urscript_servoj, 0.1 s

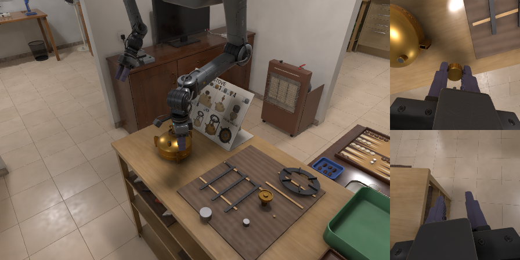R joints -4 76 -81 116 40 -22 53, 249 -342 244, 65 15 -74, 23 -97 1, 36. L joints -21 -5 2 104 24 -82 125, 292 267 178, 0 0 -100, 46 89 0, 26. Torso joints 786. Base. Camera 759 955 854, -50 -64 -59, -78 63 -2
servoj([-0.0742, 1.3278, -1.4214, 2.0281, 0.6949, -0.3807, 0.9304]) # right
rq_move(158) # right
servoj([-0.3730, -0.0790, 0.0314, 1.8226, 0.4267, -1.4310, 2.1770]) # left
rq_move(184) # left
set_torso([0.786])
set_base([0.000, 0.000, 0.0000])

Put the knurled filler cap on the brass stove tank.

servoj([0.0119, 1.2857, -1.4168, 1.9793, 0.4667, -0.2429, 0.7987]) # right
servoj([-0.3936, -0.0335, -0.1433, 1.7954, 0.4758, -1.3885, 2.3153]) # left
rq_move(255) # left
